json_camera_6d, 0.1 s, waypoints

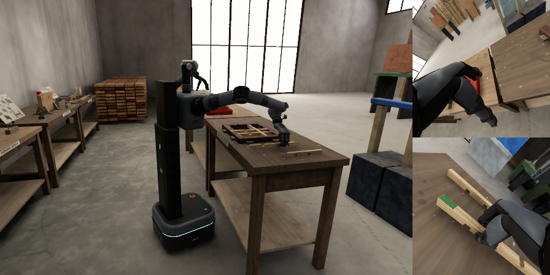R 504 39 1579, -1 95 30, 31 29 -91, 13, tips 17 32 123, 25 61 125, 6 60 124, -14 59 121. L -36 -458 2286, -1 96 30, -86 15 -48, 96, tips 17 13 122, 29 -106 123, 6 -107 125, -18 -107 121. Base. Camera 542, 0 -96 -30
{"right": {"position": [0.504, 0.039, 1.579], "rotation": [0.950, -0.089, 0.299, 0.312, 0.289, -0.905], "gripper": 0.013, "thumb": [0.017, 0.032, 0.123], "index": [0.025, 0.061, 0.125], "middle": [0.006, 0.060, 0.124], "ring": [-0.014, 0.059, 0.121]}, "left": {"position": [-0.036, -0.458, 2.286], "rotation": [0.506, 0.258, -0.823, -0.863, 0.145, -0.485], "gripper": 0.096, "thumb": [0.017, 0.013, 0.122], "index": [0.029, -0.106, 0.123], "middle": [0.006, -0.107, 0.125], "ring": [-0.018, -0.107, 0.121]}, "base": [0.000, 0.000, 0.000]}

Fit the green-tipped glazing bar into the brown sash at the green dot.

{"right": {"position": [0.498, -0.005, 1.574], "rotation": [0.951, -0.091, 0.297, 0.310, 0.286, -0.906], "gripper": 0.000, "thumb": [0.019, 0.051, 0.116], "index": [0.024, 0.048, 0.120], "middle": [0.006, 0.056, 0.122], "ring": [-0.014, 0.055, 0.120]}, "left": {"position": [-0.036, -0.458, 2.286], "rotation": [0.506, 0.258, -0.823, -0.862, 0.146, -0.484], "gripper": 0.096, "thumb": [0.017, 0.013, 0.122], "index": [0.029, -0.106, 0.123], "middle": [0.006, -0.107, 0.125], "ring": [-0.018, -0.107, 0.121]}, "base": [0.000, 0.000, -0.001]}
